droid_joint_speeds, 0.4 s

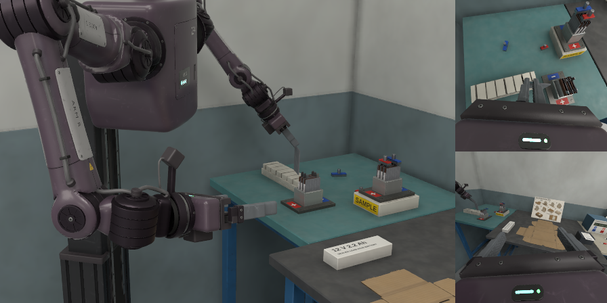R joints 5 113 -80 110 67 49 -105, 342 -375 351, 61 78 -14, 79 -58 21, 110. L joints 58 116 -112 107 2 -6 -82, 297 624 172, 58 25 -77, 39 -92 -1, 7. Torso joints 924. Base. Camera 532 -1297 732, -22 93 -29, 97 23 1

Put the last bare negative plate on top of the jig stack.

[0.00, 0.00, 0.00, 0.00, 0.00, 0.00, 0.00, 0.00, -0.35, -0.26, 0.33, -0.53, -0.02, 1.34, -1.07, 1.00, -0.002, 0.000, 0.000, 0.000]
